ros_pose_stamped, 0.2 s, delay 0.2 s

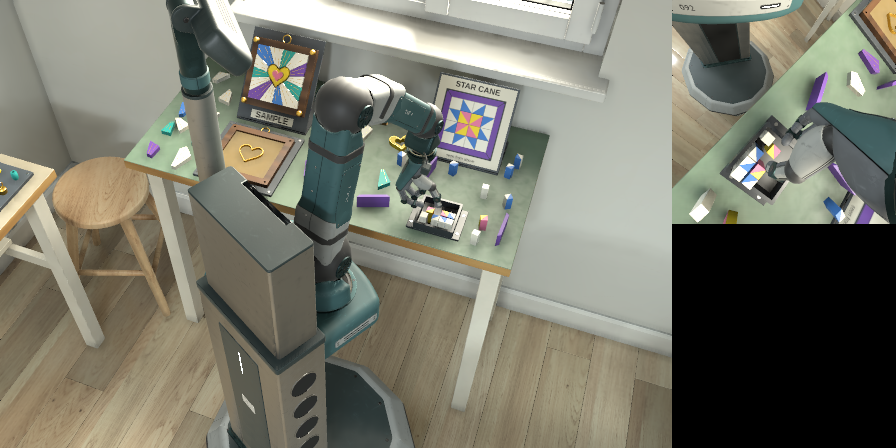R 400 31 830, 29 -53 -80, -39 70 -60, 12, tips 16 23 124, 18 61 109, 5 40 64. Base. Camera -520 -737 2108, 42 51 -75, 76 -64 0
pose: {position: {x: 0.4003, y: 0.0313, z: 0.8298}, orientation: {x: -0.241, y: 0.918, z: -0.307, w: 0.077}}
gripper: {position: 0.0124}
thumb: {thumb_x: 0.0155, thumb_y: 0.0233, thumb_z: 0.1239}
index: {index_x: 0.0179, index_y: 0.0610, index_z: 0.1093}
middle: {middle_x: 0.0050, middle_y: 0.0405, middle_z: 0.0644}
base: {forward: 0.0000, left: 0.0000, turn_left: 0.000}

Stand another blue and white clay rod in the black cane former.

pose: {position: {x: 0.4001, y: 0.0322, z: 0.8501}, orientation: {x: -0.241, y: 0.918, z: -0.307, w: 0.077}}
gripper: {position: 0.0122}
thumb: {thumb_x: 0.0156, thumb_y: 0.0234, thumb_z: 0.1239}
index: {index_x: 0.0179, index_y: 0.0608, index_z: 0.1094}
middle: {middle_x: 0.0050, middle_y: 0.0405, middle_z: 0.0643}
